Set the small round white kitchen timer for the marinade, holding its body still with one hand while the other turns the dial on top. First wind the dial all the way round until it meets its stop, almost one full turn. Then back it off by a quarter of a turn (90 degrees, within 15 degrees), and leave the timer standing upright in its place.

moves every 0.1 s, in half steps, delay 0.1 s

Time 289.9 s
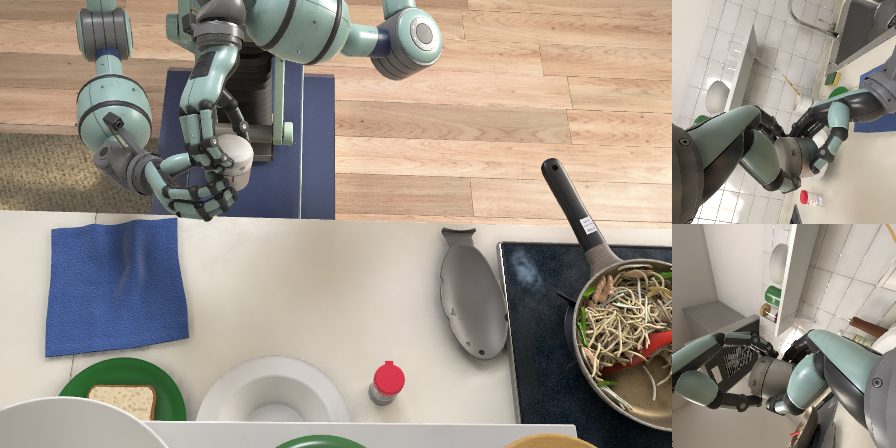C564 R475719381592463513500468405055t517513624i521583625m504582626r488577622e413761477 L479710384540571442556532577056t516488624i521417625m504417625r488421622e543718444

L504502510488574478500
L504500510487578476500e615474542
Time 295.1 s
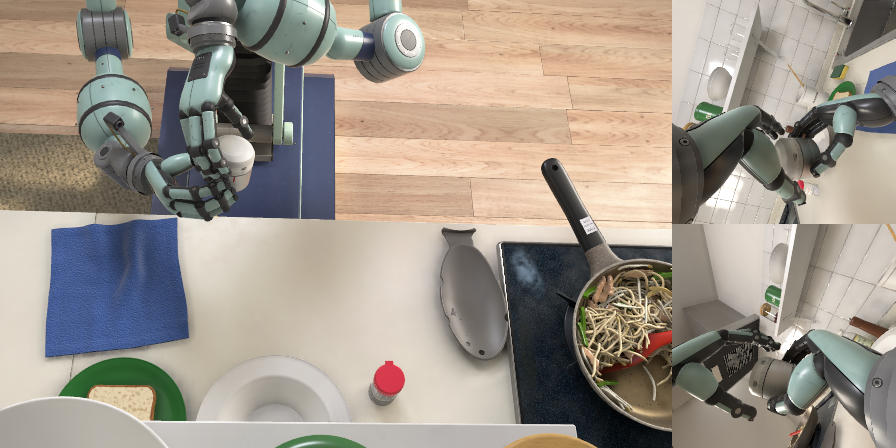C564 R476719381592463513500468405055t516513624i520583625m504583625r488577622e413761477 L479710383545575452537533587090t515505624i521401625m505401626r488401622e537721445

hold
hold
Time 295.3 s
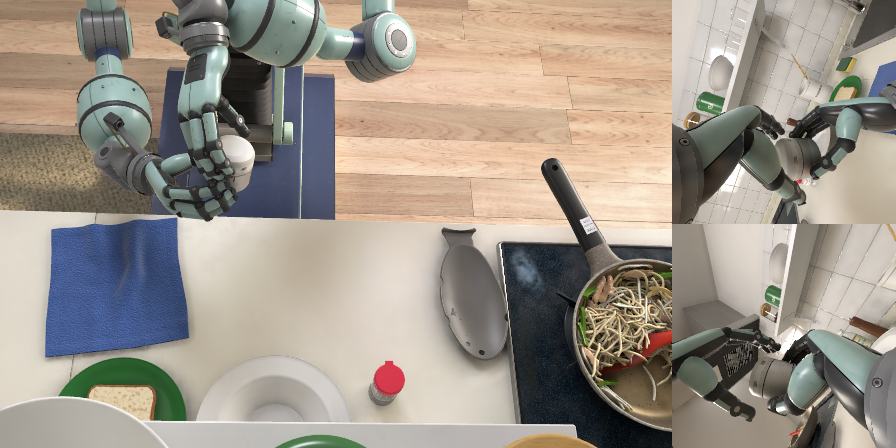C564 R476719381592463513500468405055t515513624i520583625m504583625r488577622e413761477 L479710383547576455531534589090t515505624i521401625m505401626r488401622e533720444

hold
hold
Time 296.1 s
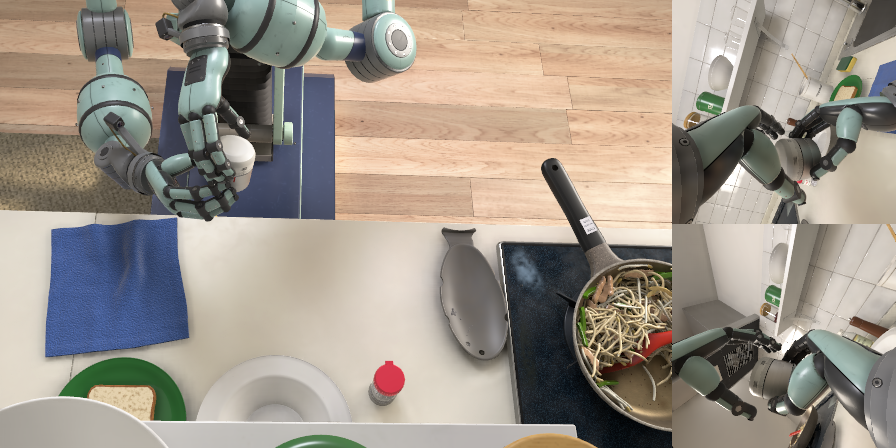C564 R476719381592463513500468405055t515513624i520583625m504583625r488577622e413761477 L479710383547576455531533589090t515505624i521401625m505401626r488401622e533720444

L500500503t500494500i500507500m499506500r500505500
Lt500491500i500509500m500509500r500509500
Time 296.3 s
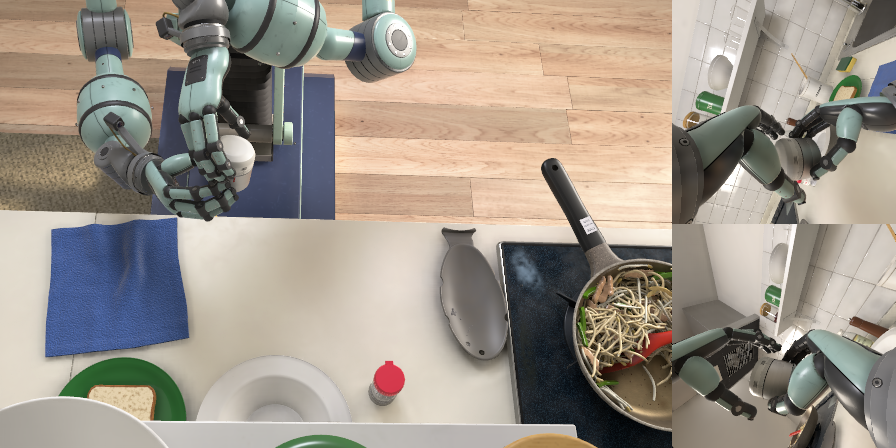C564 R476719381592463513500468405055t515513624i520583625m504583625r488577622e413761477 L479710383547576456531533589087t515504625i521403626m504402626r488402622e533720444

L500502503501500501500t500489500i500510500m500511500r500510500
Lt500489500i500510500m500511500r500511500
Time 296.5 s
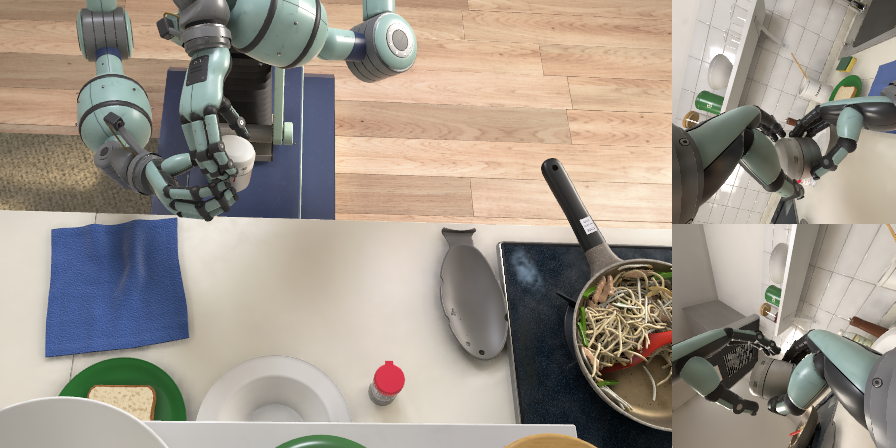C564 R476719381592463513500468405055t515513624i520583625m504583625r488577622e413761477 L479710383547577456531533589075t515498625i521409625m504408626r488408622e533720444

Lt500489500i500511500m500511500r500511500
Lt500490500i500511500m500511500r500511500
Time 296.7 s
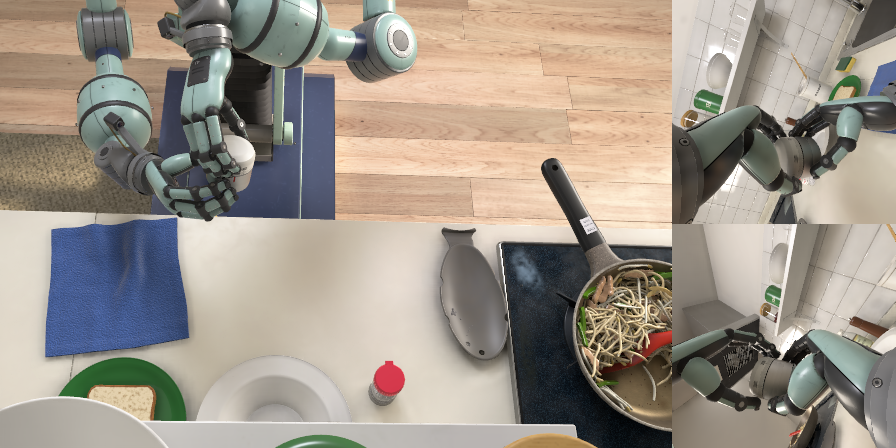C564 R476719381592463513500468405055t515513624i520583625m504583625r488577622e413761477 L480710383546577456530533590061t515491625i521416625m504415626r488414622e533721444

L497500503499502499500t500499500i500501500m500500499r500505500
L497500506497512494500t500494500i500502500
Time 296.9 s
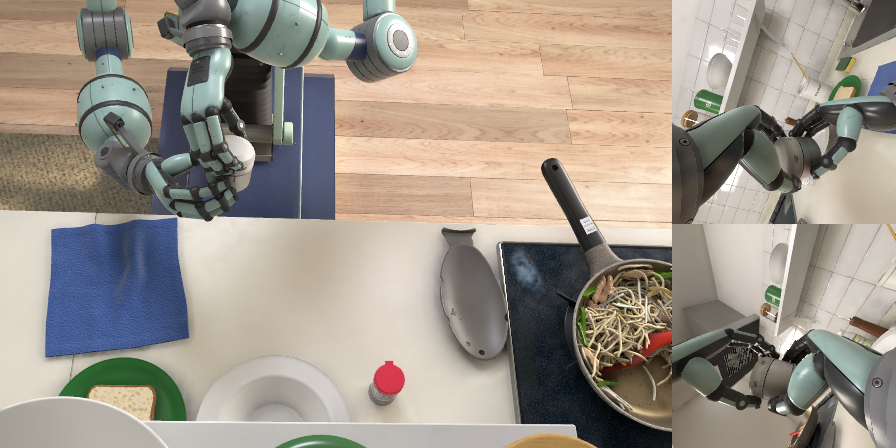C564 R476719381592463513500468405055t515513624i520583625m504583625r488577622e413761477 L480710383546577456530533589057t515491625i521418626m504419626r488421622e533721444

L499500507494526492500t500487499i500505499m500499499
L500500508493540487500t500486499i500507500m500502500
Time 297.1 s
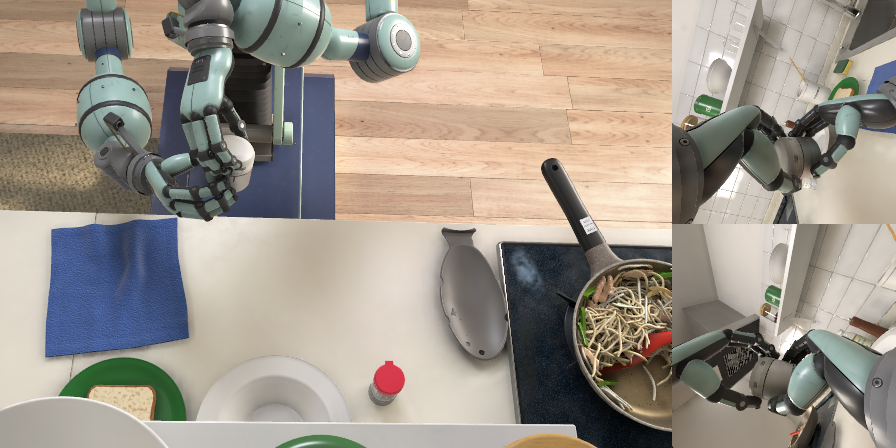C564 R475719381592463513500468405055t515513624i520583625m504583625r488577622e413761477 L479710383545575452537533587059t515490625i521417626m504417625r488421622e535721444

L500500508491554483500t500485498i500510499m500505499
L502500510491564480500m500506499r500502500e601498525
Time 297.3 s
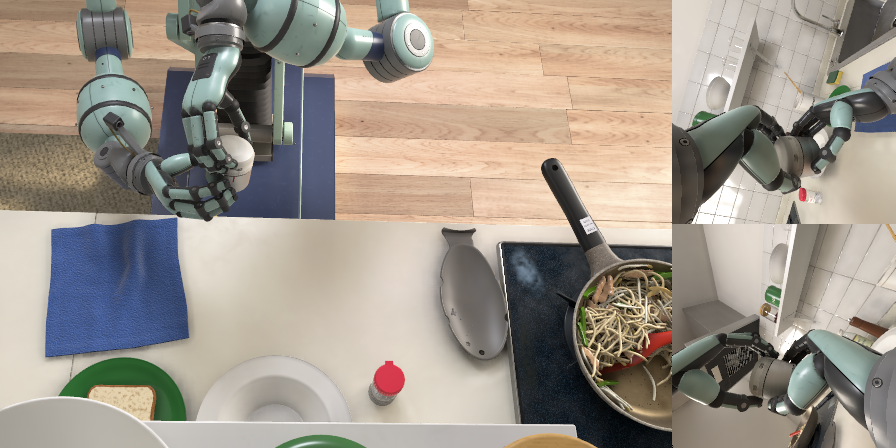C564 R475719381592463513500468405055t515513624i520583625m504583625r488577622e413761477 L480710383542573446548533581057t515489625i521417625m504417625r488421622e540722446

L503502508490570479500
L503500508488574478500m500504500
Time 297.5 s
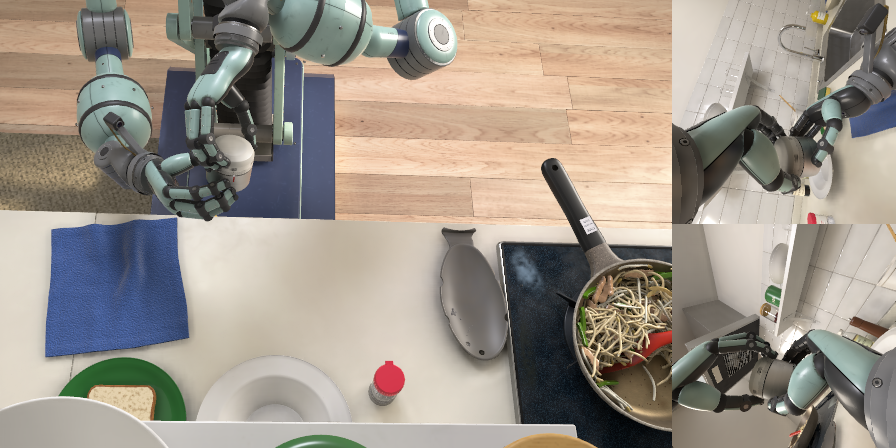C564 R476719381592463513500468405055t515513624i520583625m504583625r488577622e413761477 L480710383530567432573530562056t515489624i521418625m504418625r488422622e550722448

L504500510488576478500
L503500508490572479500
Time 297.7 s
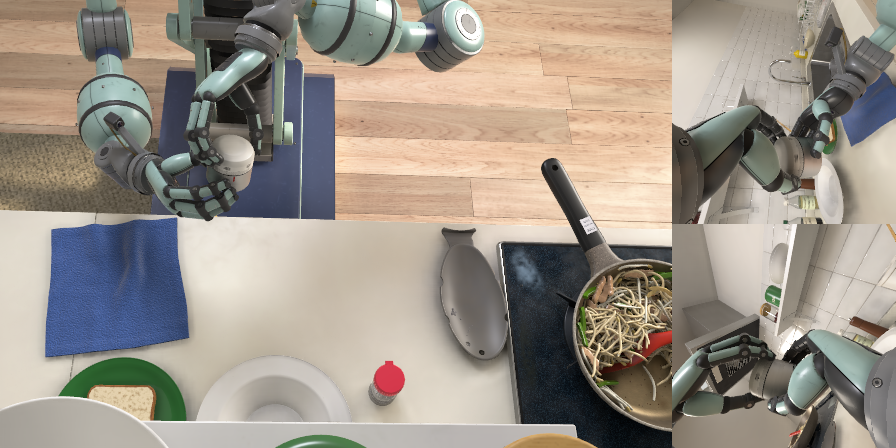C564 R476719381592463513500468405055t515513624i520583625m505583625r488577622e413761477 L480711383516562423590524537056t515489624i521418625m504419625r488423622e561720452

L503500506488566480500
L503500506490560482500
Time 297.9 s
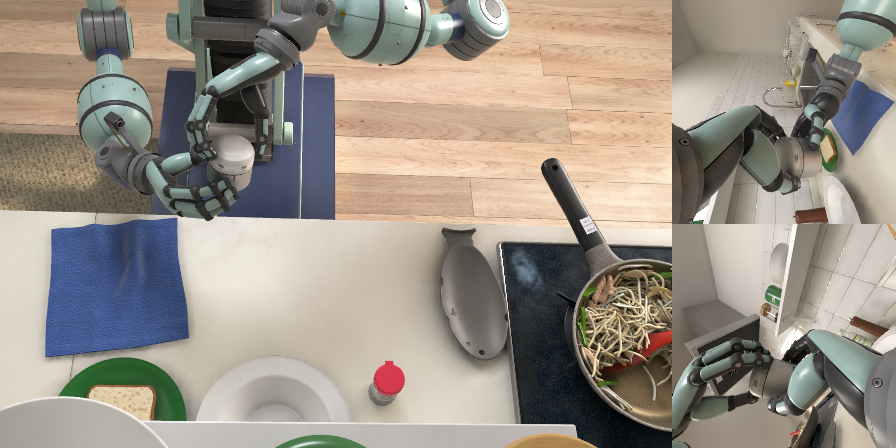C564 R476719381592463513500468405055t515513624i521583625m505583625r488577622e413761477 L480711384500558419598517512056t515489624i521418625m504419625r488423622e570716455

L504498504493554485500
L503498503493552485500
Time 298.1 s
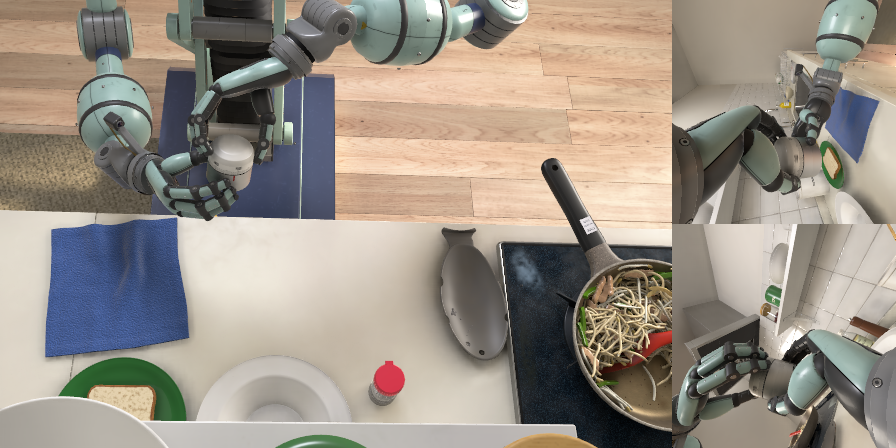C564 R476719381592463513500468405055t515513624i521583625m505583625r488577622e413761477 L480711384486556418599510490056t515489624i521418625m504419625r488423622e576711458

L501498501493550485500
L503500500493552485500e484500487
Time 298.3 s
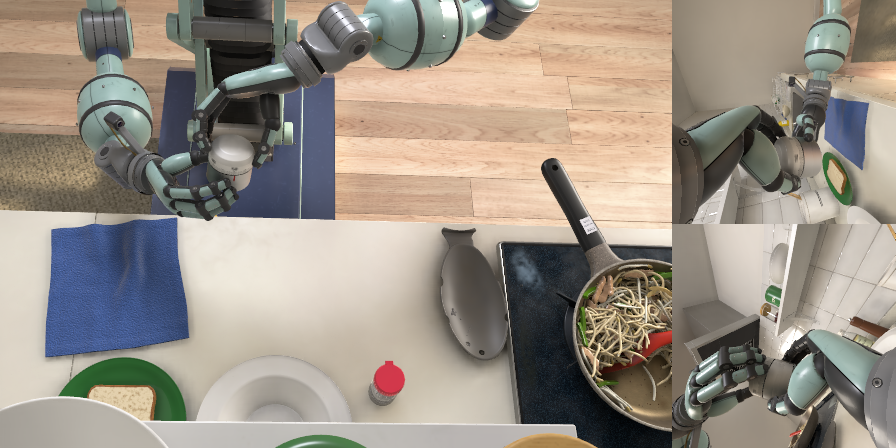C564 R476719381592463513500468405055t516513624i521583625m505583625r488577622e413761477 L481711383473555421596504471056t516489624i521418625m504419625r488423622e579706458

L503500500491554483500e463522478
L501500501491560480500
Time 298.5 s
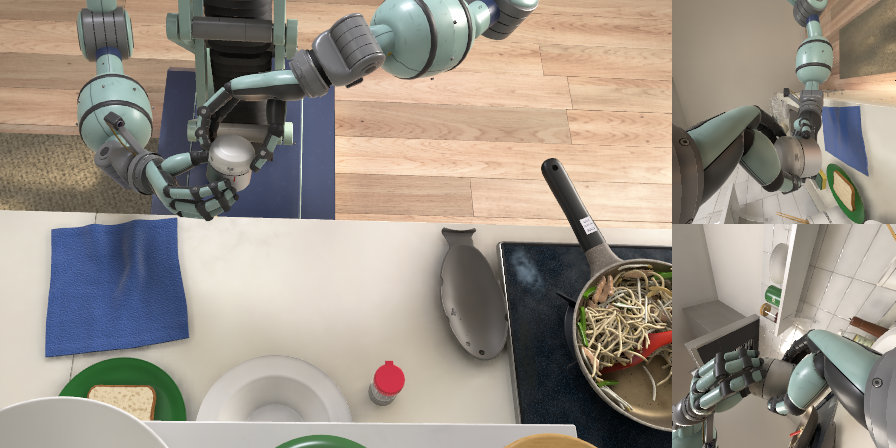C564 R476719381592463513500468405055t516513624i520583625m505583625r488577622e413761477 L481711383461555426588498453056t516489624i521417625m504418625r488423622e579705457

L501500501490564479500
L499498501490556482500
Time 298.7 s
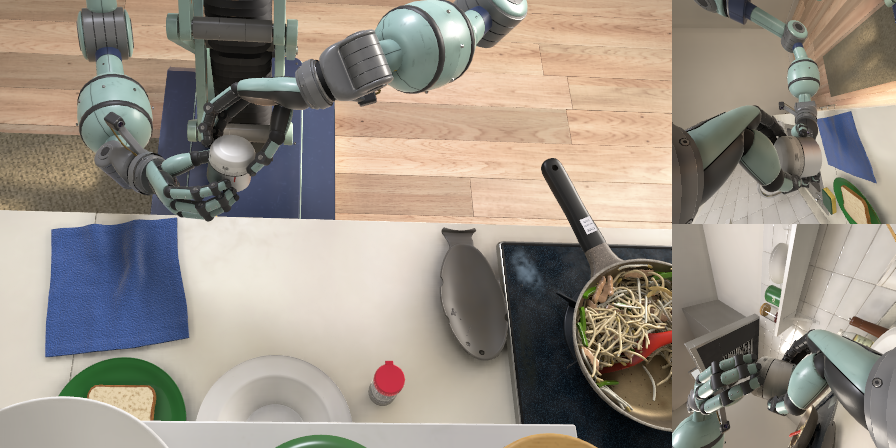C564 R476719381592463513500468405055t516513624i520583625m505583625r488577622e413761477 L481711383449556434575490434056t516489624i521417625m504418625r488423622e574707455

L497500503494542486500
L499500504496530490500
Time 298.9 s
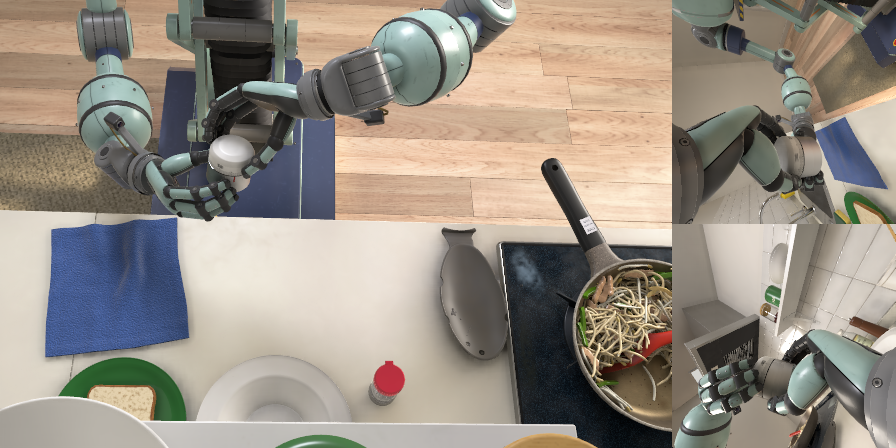C564 R476719381592463513500468405055t516513624i520583625m505583625r488577622e413761477 L481710383440557444559484421056t516489624i521417625m504418625r488423622e569705451

L499500504496524490500
L499500504496522490500
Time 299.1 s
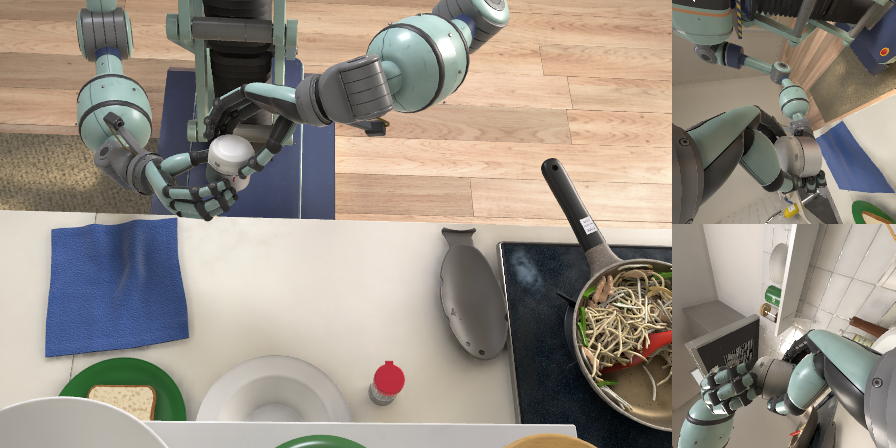C564 R476719381592463513500468405055t516513624i520583625m505583625r488577622e413761477 L481711383436558449550481416056t516489624i522417625m504418625r488423622e566704449

L497500503497522492500
L497500503497522492500
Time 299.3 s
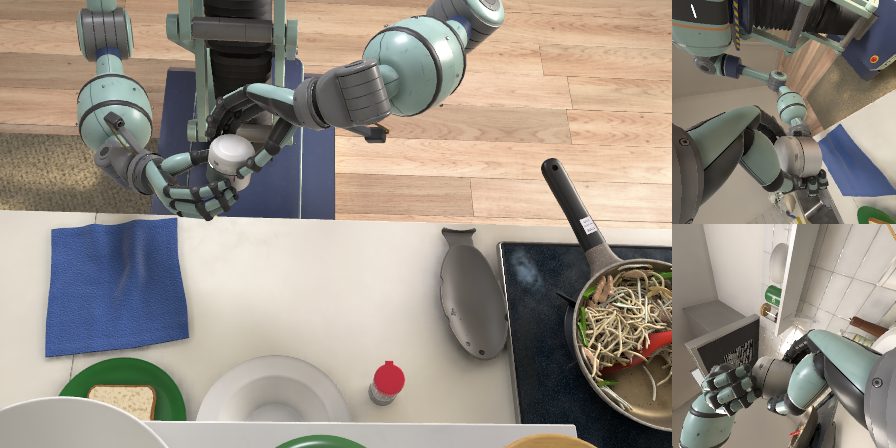C564 R476719381592463513500468405055t516513624i520583625m505583625r488577622e413761477 L481710383434559454542478412056t516489624i522417625m504418625r488423622e563703447

L497500503496520493500
L499500504499512496500
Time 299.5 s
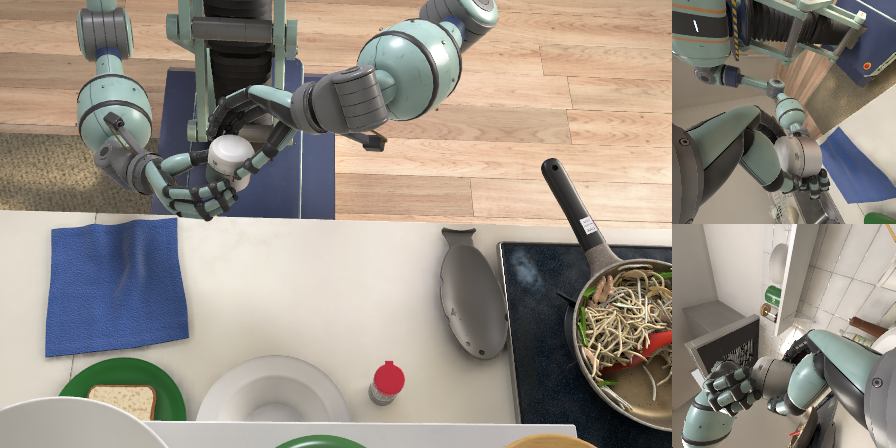C564 R475719381592463512500468405055t515513624i521583625m505583625r488577622e413761477 L481710383432561458534476409056t517489624i521417625m503418625r488423622e560701446

L497500506t496486499i499511499m501504499
hold
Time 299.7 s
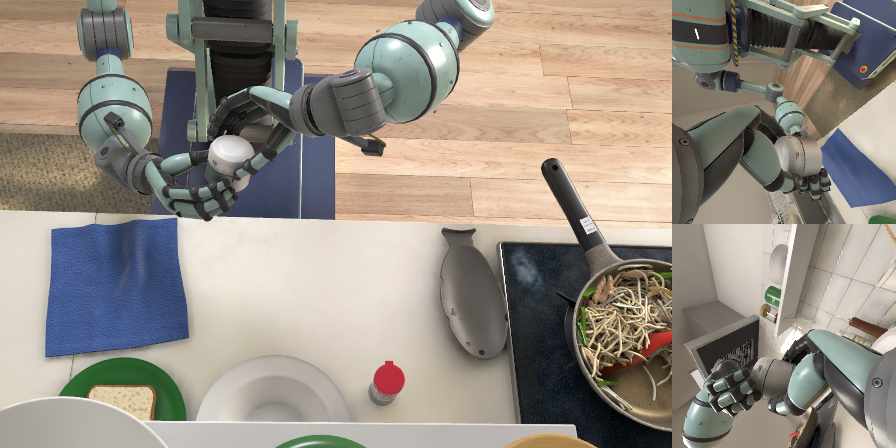C564 R475719381592463512500468405055t515513624i521583625m505583625r488577622e413761477 L481710383432561461531476408056t518489624i521417625m503419625r488423622e559700445

Ri500477497m499488498
L497500506500500500500
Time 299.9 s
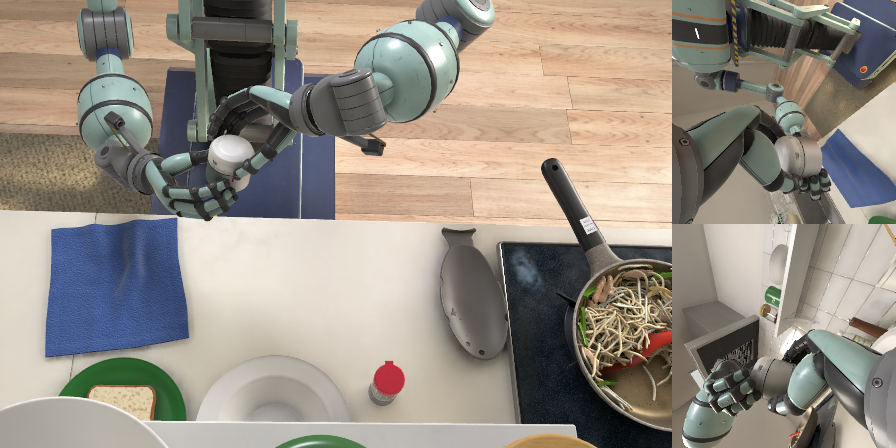C564 R476719381592463512499468405055t515513624i520583625m505583625r488577622e413761477 L481710383432561460531476408056t518489624i521418625m504419625r488423622e559700445

L497500506501488504500
L499500507503472508500t495485498i500510499
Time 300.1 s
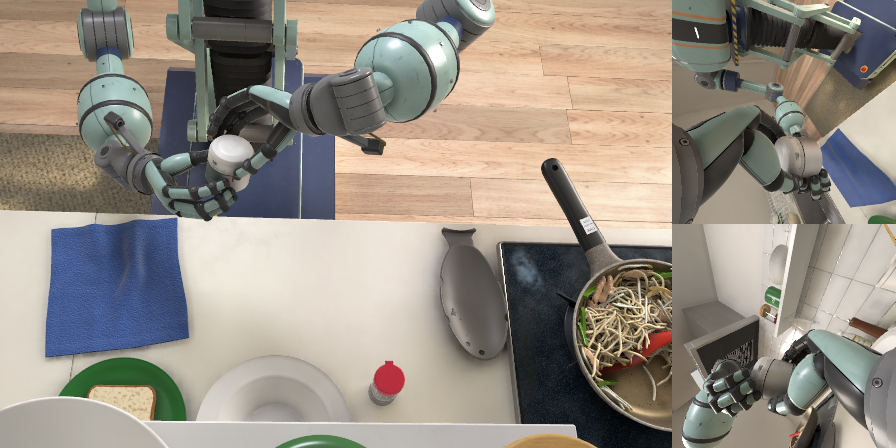C564 R475719381592463512499468405055t515513624i521583626m504583625r488577622e413761477 L481710383432561459533476409056t517489624i521418625m504419625r488423622e559700445

L499500507507456513500
R499500504500500500500 L499500507510442518500e550528532
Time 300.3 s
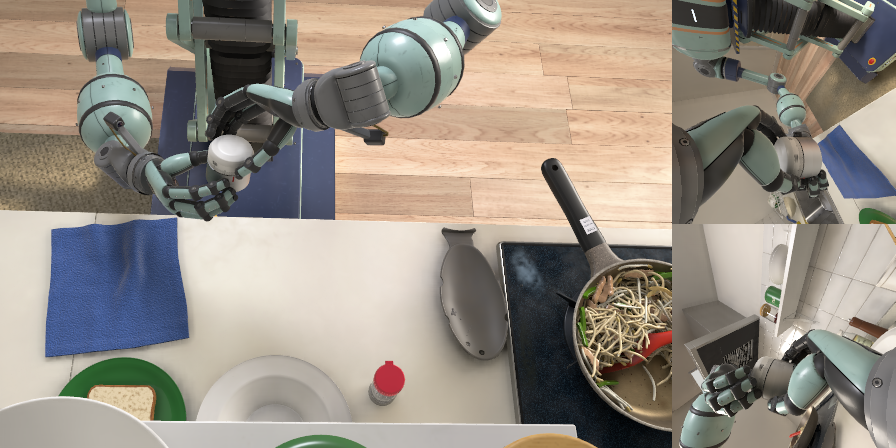C564 R475719381592463512500468405055t515513624i521583626m504583625r488577622e413761477 L481711383434560454542478412056t515489624i521418625m504419625r488423622e562703447

L496500510510434521500
L493500510510430521500t500486499m501505499
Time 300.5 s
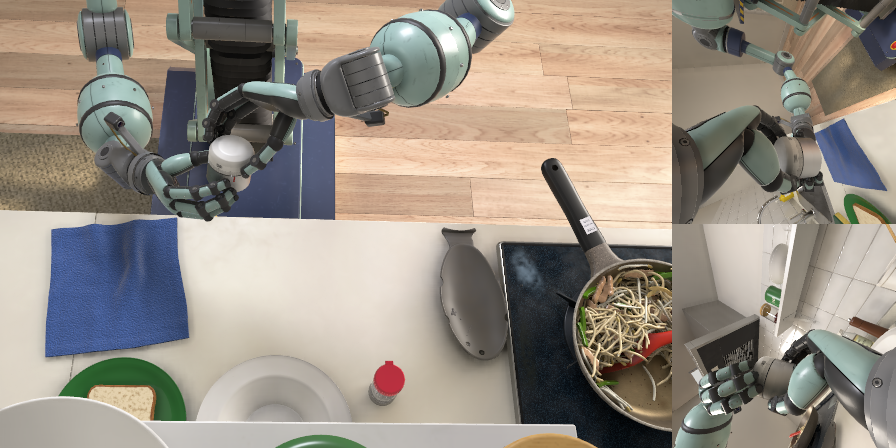C564 R476719381592463512500468405055t515513624i521583626m504583626r488577622e414761477 L481711383444557440566487426056t514489624i522417625m504418625r488423622e568706451

L493498510509436520500
L493498507507442518500
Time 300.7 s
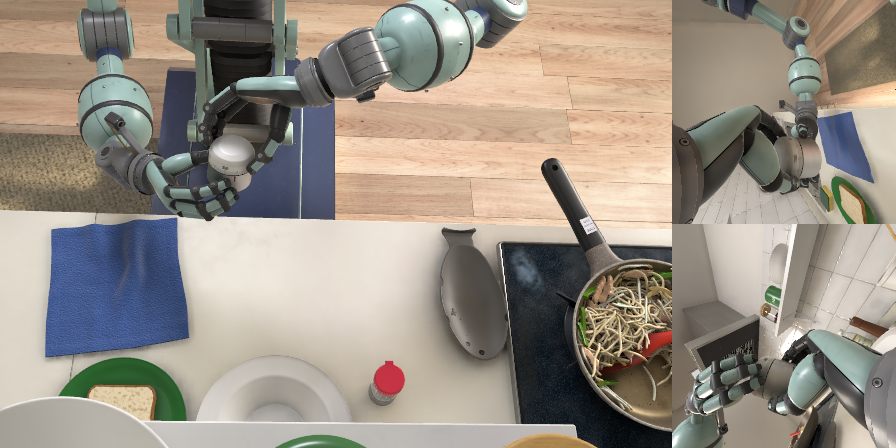C564 R476719381592463513500468405055t515513624i521583626m503583626r488577622e414761477 L481711384457556429584495446056t514489624i522418625m504418625r488423622e575708455

L492500506507446518500
L492500509507448515500
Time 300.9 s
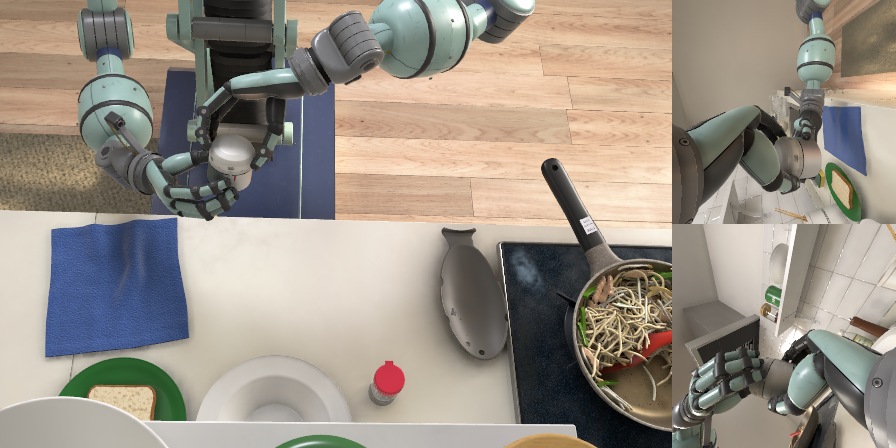C564 R476719381592463513500468405055t515513624i521583626m503583626r488577622e414761477 L481711384469555423594503465056t514489624i522418625m505418625r488423622e578708458

L492500509507450515500
L490500507507448515500t501486499
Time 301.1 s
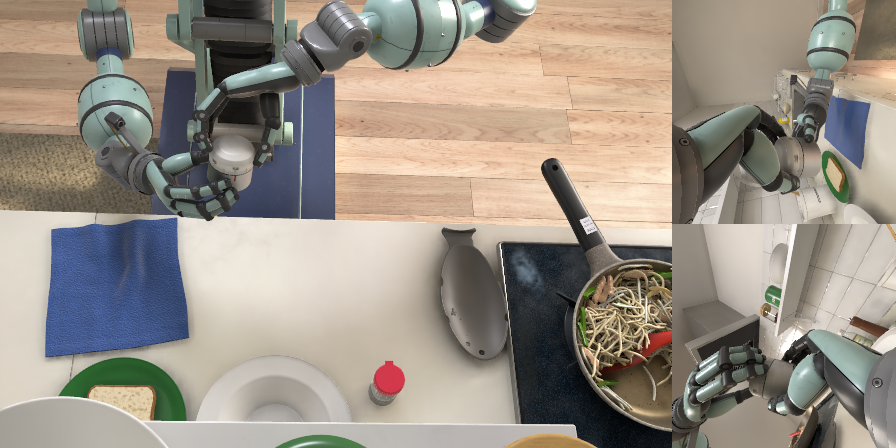C564 R476719381592463513500468405055t515513624i521583626m503583626r488577622e414761477 L481711384481556419598509483056t514489624i522418625m505418625r488423622e579708458

L489500506509442517500
L489500503509444517500
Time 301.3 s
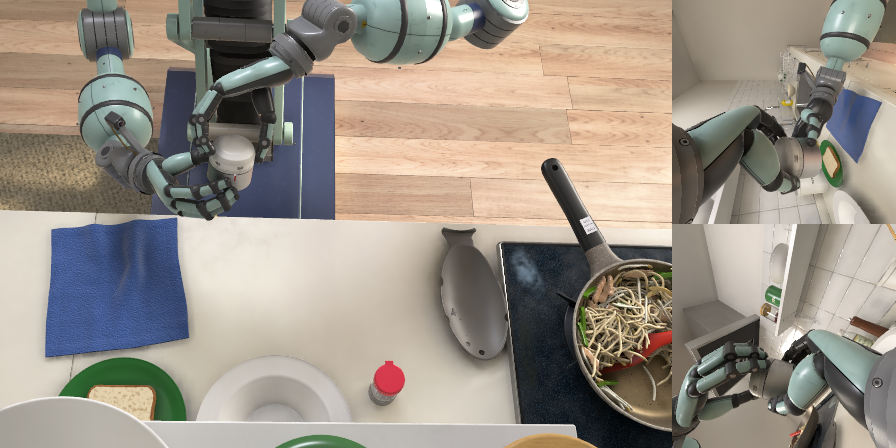C564 R476719381592463513500468405055t515513624i521583626m503583626r488577622e414761477 L481711384494558418599516504056t514489624i522418625m505418625r488423622e577711458

L490500504507454513500
L493498504504470507500
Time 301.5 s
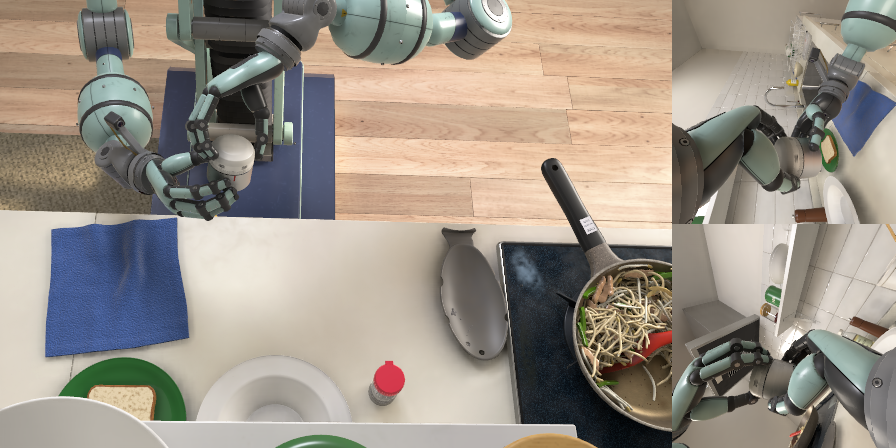C564 R476719381592463513500468405055t515513624i521583626m503583626r488577622e414761477 L480711384503559420596521519056t514489624i522418625m505418625r488423622e571716456

L496500504501486501500
Lt502485499m500505499
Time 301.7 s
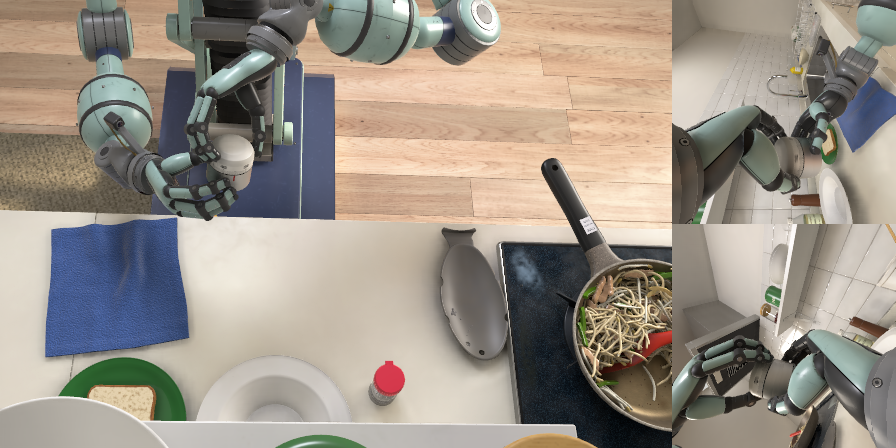C564 R476719381592463513500468405055t516513624i521583626m504583626r488577622e413761477 L480710384511561422592524532056t515489625i522418625m505418625r488423622e567718454

hold
L497500506
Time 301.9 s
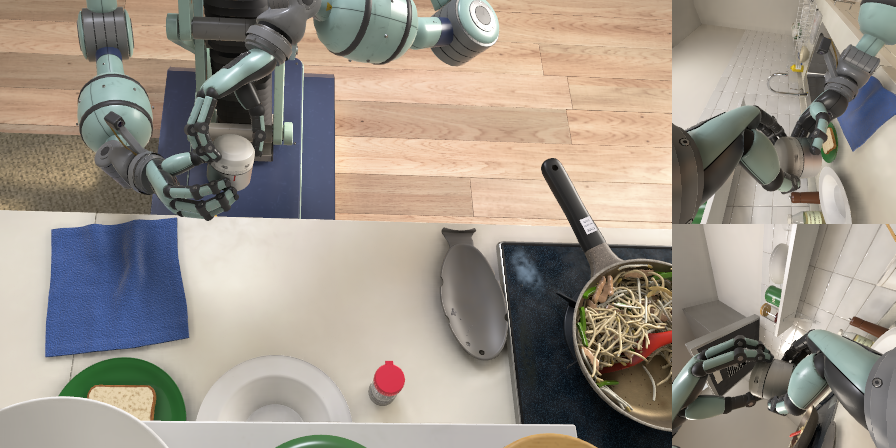C564 R476719381592463513500468405055t516513624i521583626m504583626r488577622e413761477 L480710384512561422591524533056t515489625i522418625m505418625r488423622e567718454

hold
Rt501518498i499488499m500494499 L496500504t502477496i498515498m500508498
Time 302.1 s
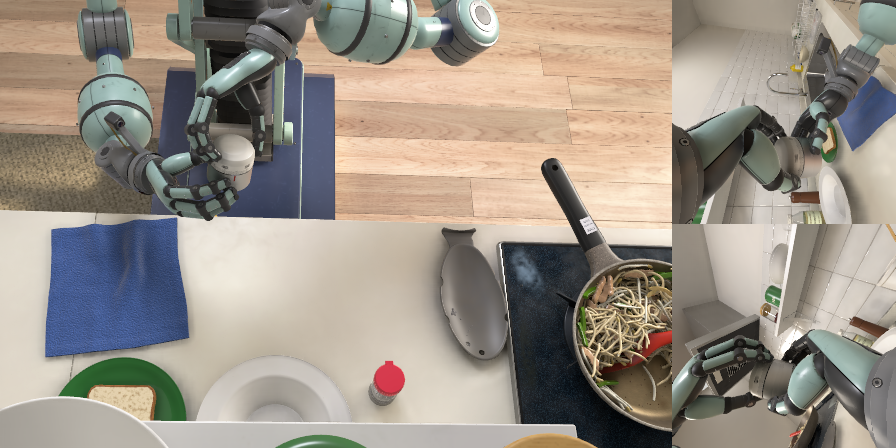C564 R476719381592463513500468405055t516513624i521583626m504583626r488577622e413761477 L480710384512561422591524533056t515489625i522418625m504418625r488423622e567718454

R497500503500502500500t500501500i500500501m500500501 L497500503t503469494i498520498m500510498
R497500503500504500500t500499500i500501500m500501500r500501500 L496500501t503468493i499520497
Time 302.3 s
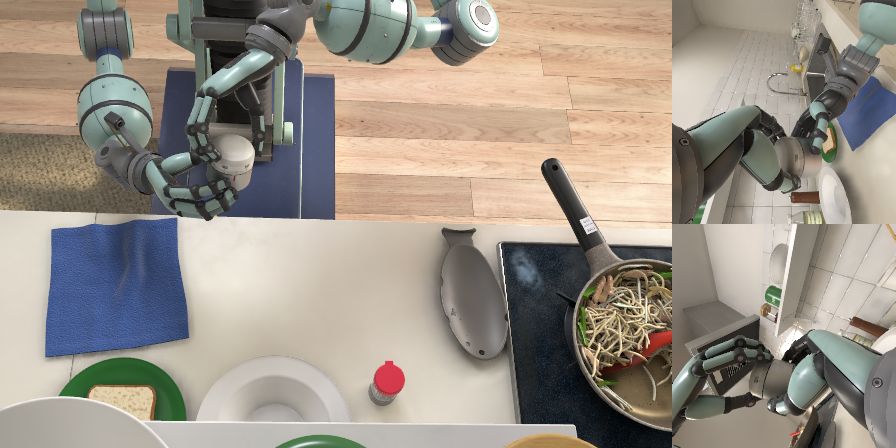C564 R476719381592463512500468405056t516512624i521583626m504583626r488577622e413761477 L480710384512561422591524533056t516489625i521418625m504418625r488423622e567718454

R499500504500504497500 Lt503467493i499521497m500512498r500502500
R493502504t500500499i500500499m500501500r500502500 L497500503
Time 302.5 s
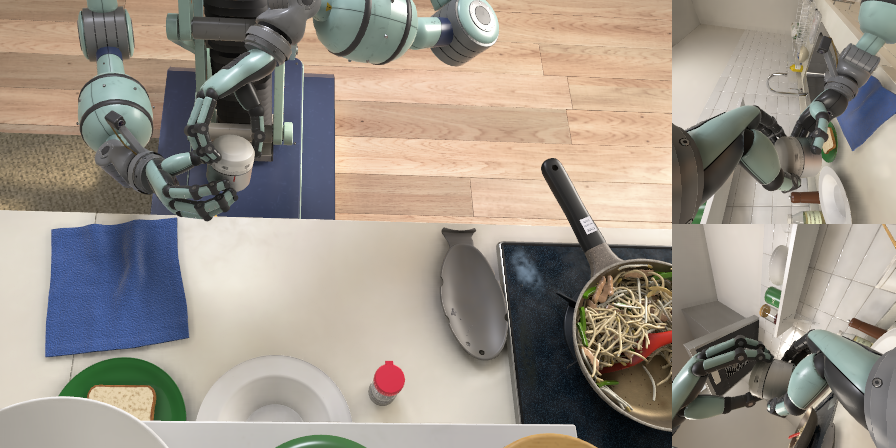C564 R476719381592463511498468405059t516511624i521585626m504585626r488577622e414761477 L480710383512561422591524533055t516488625i521418625m504418625r488423622e566718453

R483506503t500499500i500501500m500501500r500502500
R469512500t500496500i500505500m500505500r500506500 L503492497
